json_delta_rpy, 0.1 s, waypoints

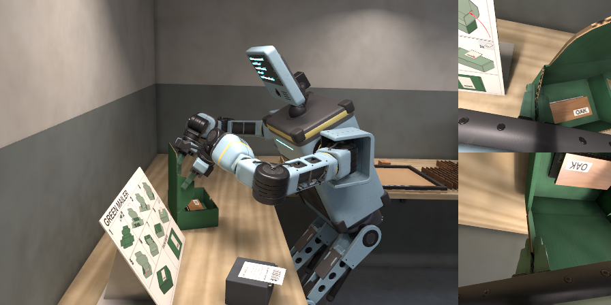R 583 -174 172, 52 23 -82, -41 91 0, 2. L 569 66 176, 55 -17 -82, -30 -95 0, 2. Base. Camera 734 1325 631, -24 -94 -25, -97 24 3

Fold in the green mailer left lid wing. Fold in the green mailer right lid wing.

{"right": {"position": {"x": -1.9, "y": 8.7, "z": 0.0}, "rotation": {"roll": -0.2, "pitch": 0.5, "yaw": -16.0}, "grip": 0.00}, "left": {"position": {"x": -0.5, "y": -10.2, "z": 0.0}, "rotation": {"roll": 0.0, "pitch": 0.5, "yaw": 16.0}, "grip": 0.00}, "base": {"forward": 0.2, "left": -0.4, "turn_left": 0.1}}
